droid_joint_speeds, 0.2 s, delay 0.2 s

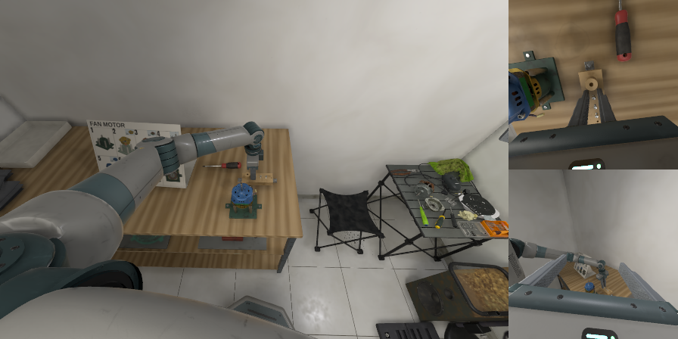R joints 21 38 36 125 -60 88 -4, 442 -312 1435, 35 93 -7, 89 -36 -27, 128. L joints 58 25 -77 68 64 -78 -32, 682 187 895, 0 0 -100, 97 26 0, 20. Torso joints 924. Base. Head 16 51. Camera 129 20 1644, 61 18 -77, 28 -96 0

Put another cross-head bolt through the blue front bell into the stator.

[0.00, 0.00, 0.00, 0.00, 0.00, 0.00, 0.00, 0.00, 0.00, -0.01, 0.00, -0.01, 0.00, -0.01, 0.00, 1.00, 0.000, 0.000, 0.000, 0.00, 0.00, 0.00]
